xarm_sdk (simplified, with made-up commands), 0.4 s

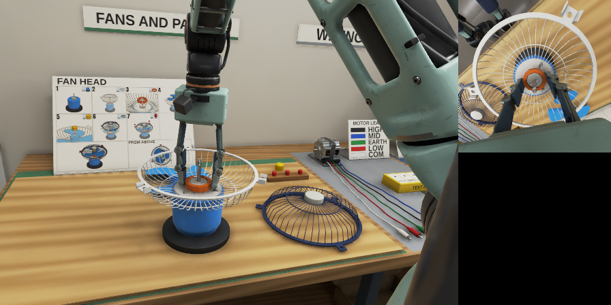R 462 232 150, 0 0 -100, 16 99 0, 55. Base. Camera -163 246 447, 93 -11 -36, -9 -99 7
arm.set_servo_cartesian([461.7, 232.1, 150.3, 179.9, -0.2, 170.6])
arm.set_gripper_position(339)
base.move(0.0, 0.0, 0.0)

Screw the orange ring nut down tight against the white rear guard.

arm.set_servo_cartesian([462.6, 231.8, 150.2, 179.9, -0.3, 120.8])
arm.set_gripper_position(324)
base.move(0.0, 0.2, 0.0)
